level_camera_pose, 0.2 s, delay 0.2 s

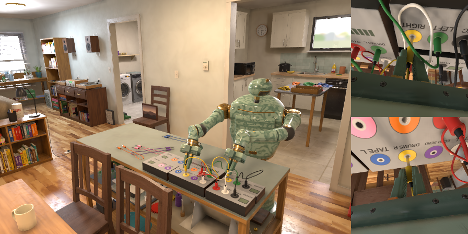R 44 649 1215, -28 82 -49, 85 -2 -53, 12. L 272 663 1167, -44 82 -36, 62 -1 -78, 13. Base. Camera 758, -1 28 96, 100 3 0
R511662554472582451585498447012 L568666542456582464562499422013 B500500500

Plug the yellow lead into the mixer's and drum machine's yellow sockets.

R511664554472582451585498447000 L568667542456582464562499422000
